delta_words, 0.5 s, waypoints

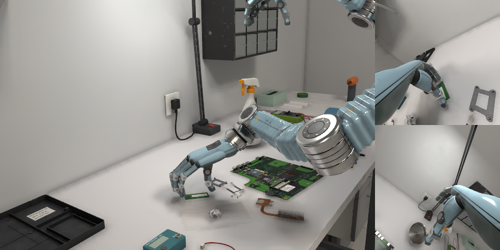R 247 32 1239, 0 100 0, -79 0 61, 108, tips 16 23 126, 25 155 127, 7 155 127, -11 156 122, -28 156 103. L 8 465 968, 0 100 0, 99 0 13, 67, tips 16 -47 128, 25 -131 127, 7 -131 127, -11 -131 122, -28 -134 106. Camera 491, -1 28 96, 100 4 0

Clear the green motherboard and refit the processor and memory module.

R right 0 tipaway 0 L right 0 cw 31 close 25t500487500i500514500m500513501r500517500l500516500
